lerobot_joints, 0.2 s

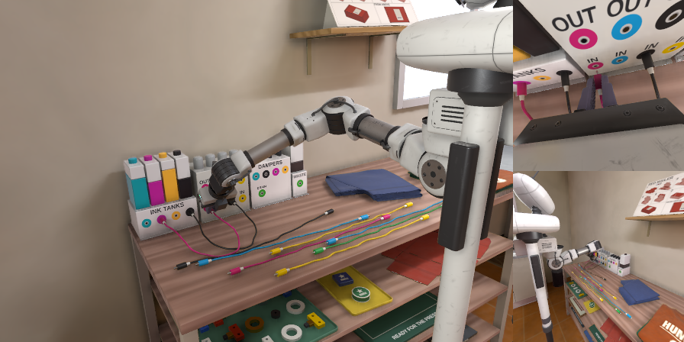R joints 6 104 -113 90 -121 67 98, 845 315 59, 68 -1 -74, -1 -100 1, 13. Torso joints 619. Base. Camera -196 701 532, 84 -45 -31, -49 -87 -6
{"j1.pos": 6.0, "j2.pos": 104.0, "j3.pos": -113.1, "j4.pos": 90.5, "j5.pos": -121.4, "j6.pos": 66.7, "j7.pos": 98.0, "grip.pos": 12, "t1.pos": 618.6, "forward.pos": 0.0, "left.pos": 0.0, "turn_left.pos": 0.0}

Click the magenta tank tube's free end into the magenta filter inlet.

{"j1.pos": 6.1, "j2.pos": 103.7, "j3.pos": -113.1, "j4.pos": 89.4, "j5.pos": -121.3, "j6.pos": 65.8, "j7.pos": 96.7, "grip.pos": 0, "t1.pos": 618.6, "forward.pos": 0.1, "left.pos": 0.0, "turn_left.pos": 0.0}
